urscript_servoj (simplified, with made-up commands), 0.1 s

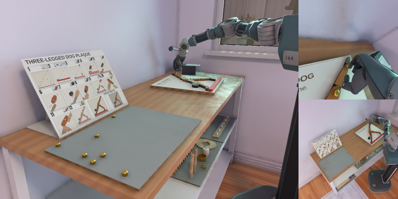R joints 71 107 -101 56 86 -48 55, 146 -842 55, 2 12 -99, -11 -99 -12, 12, tips 18 28 106, 18 66 108, 6 44 74, -10 41 65, -21 38 59. Torso joints 649. Base. Camera 994 590 368, -38 -87 -31, -92 40 0
servoj([1.2350, 1.8635, -1.7703, 0.9772, 1.5087, -0.8399, 0.9617])
rq_move(223)
set_thumb([0.018, 0.028, 0.106])
set_index([0.018, 0.066, 0.108])
set_middle([0.006, 0.044, 0.074])
set_ring([-0.010, 0.041, 0.065])
set_little([-0.021, 0.038, 0.059])
set_torso([0.649])
set_base([0.000, 0.000, 0.0000])

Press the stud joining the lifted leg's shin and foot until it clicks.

servoj([1.2546, 1.8603, -1.7767, 0.9643, 1.5774, -0.8815, 0.8961])
rq_move(222)
set_thumb([0.018, 0.027, 0.107])
set_index([0.018, 0.067, 0.108])
set_ring([-0.010, 0.041, 0.066])
set_little([-0.021, 0.039, 0.058])
set_base([0.000, 0.000, 0.0002])
